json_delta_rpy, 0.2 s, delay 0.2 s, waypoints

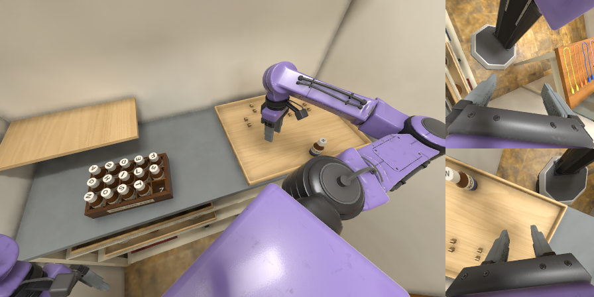R 272 -466 147, -16 -1 -99, -11 99 1, 46. L 239 200 165, -50 0 -86, -54 77 32, 94. Base. Head -44 55. Camera 102 -50 642, 41 -40 -82, -69 -72 0

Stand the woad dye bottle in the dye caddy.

{"right": {"position": {"x": -69.2, "y": -86.1, "z": 0.0}, "rotation": {"roll": -0.3, "pitch": 0.7, "yaw": -13.8}}, "left": {"position": {"x": 0.3, "y": 0.0, "z": -0.4}, "rotation": {"roll": -0.3, "pitch": -0.1, "yaw": 0.0}}, "base": {"forward": 0.0, "left": 0.1, "turn_left": 0.0}, "head": {"pan": 0.5, "tilt": 0.0}}
